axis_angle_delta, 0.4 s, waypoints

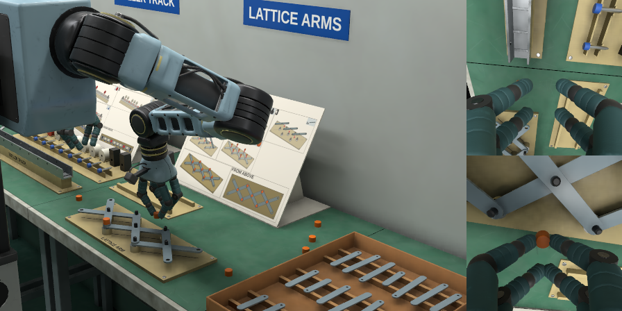R 330 -12 56, 14 4 -99, -18 98 1, 11, tips 19 -15 130, 19 12 131, -19 6 130, -19 -6 130. L 328 335 131, 2 -14 -99, 100 9 0, 23, tips 19 20 131, 19 -20 131, -19 -20 132, -19 20 131. Base. Camera -491 -1167 662, 63 70 -32, 74 -67 1

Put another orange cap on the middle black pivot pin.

right position: -5.7 0.3 1.4; rotation: -0.09 0.05 0.99 3.9; gripper: 0.0; thumb: 0.0 0.8 -0.3; index: 0.0 -1.4 -0.5; middle: 0.0 -1.1 -0.5; ring: 0.0 1.0 -0.5
left position: 0.0 0.0 0.0; gripper: 2.3; thumb: 0.0 0.0 0.0; index: 0.0 -0.1 0.0; middle: 0.0 -0.1 0.0; ring: 0.0 0.1 0.0
base: 0.0 0.0 0.0
